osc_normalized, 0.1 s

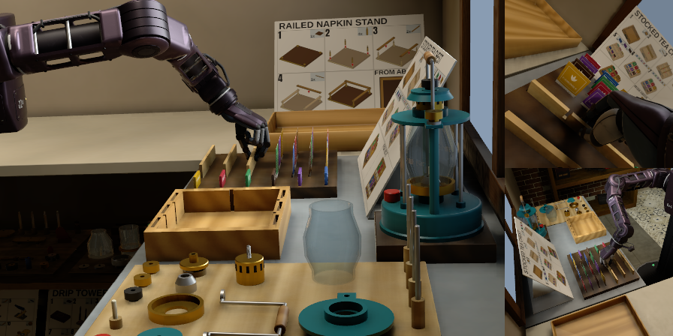R 579 7 865, 1 0 -100, 98 -21 1, 2, tips 13 31 105, 21 45 106, 5 45 105, -8 33 51, -17 33 46. Base. Camera 402 -1701 1263, 10 97 -24, 99 -12 -6

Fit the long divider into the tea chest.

[-0.005, 0.004, 0.058, 0.000, 0.000, 0.000, 1.00, 0.000, 0.000, 0.000, 0.000, 0.000, 0.000, 0.000, 0.000, 0.000, 0.000, 0.000, 0.000, 0.000, 0.000, 0.000, 0.000, 0.000, 0.000]
